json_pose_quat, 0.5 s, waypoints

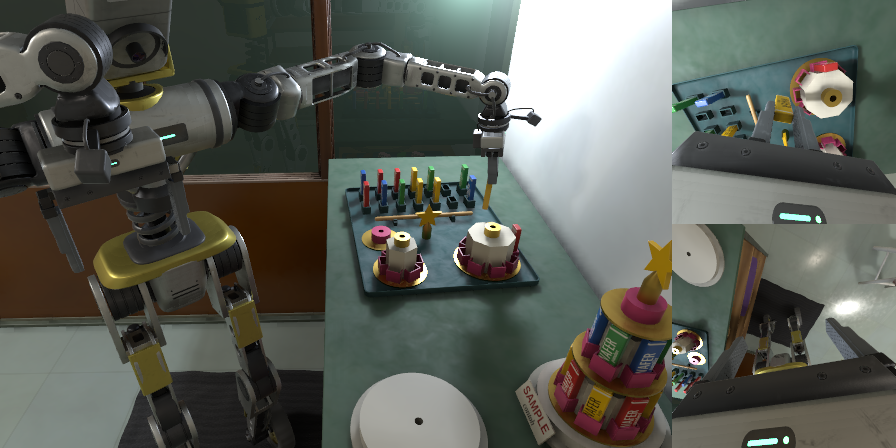R 389 -108 1220, 0 0 -100, 0 -100 0, 110. L 286 705 1005, 11 8 -99, 58 -82 0, 26. Base. Camera 887 -159 1525, -69 47 -55, 57 82 -2
{"right": {"position": [0.389, -0.108, 1.220], "rotation": [0.000, 1.000, 0.000, 0.000], "gripper": 0.110}, "left": {"position": [0.286, 0.705, 1.005], "rotation": [0.022, -0.951, -0.303, -0.064], "gripper": 0.026}, "base": [0.000, 0.000, 0.000]}

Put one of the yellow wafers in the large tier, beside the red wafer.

{"left": {"position": [0.420, 0.653, 1.018], "rotation": [0.010, -0.989, -0.128, -0.070], "gripper": 0.023}}
